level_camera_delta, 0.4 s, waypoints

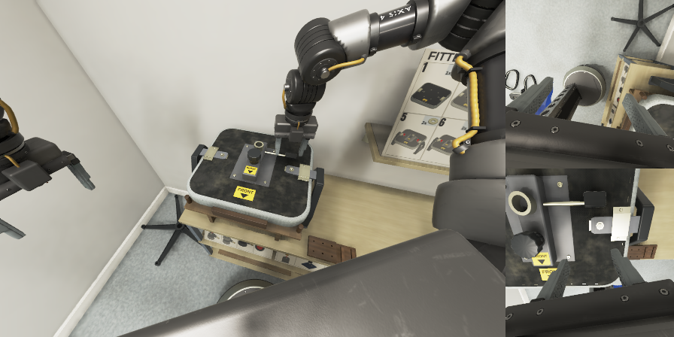R 119 383 396, 0 100 1, 100 0 -6, 65. L -387 300 158, -9 99 -14, 34 16 93, 110. Base. Head -15 50. Camera 752, 0 77 64, 100 0 0

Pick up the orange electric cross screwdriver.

R502500500500500500500 L502499501500500499500 B500500393 E496501
